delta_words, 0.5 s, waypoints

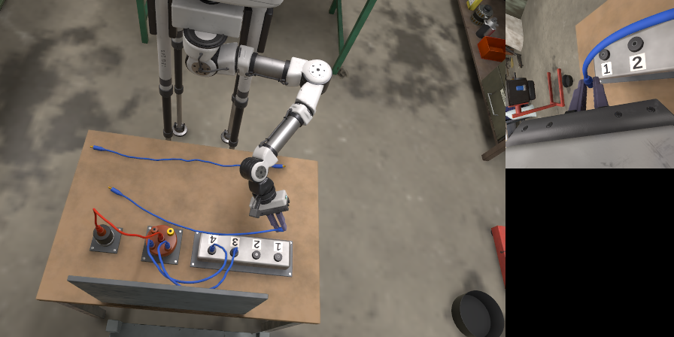R 268 1105 356, 49 70 -52, -83 55 -5, 13. Base. Camera 1256, 14 88 44, 99 -16 0

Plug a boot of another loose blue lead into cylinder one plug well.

R right 7 down 23 near 61 tipnear 18 ccw 8 tipleft 27 close 13
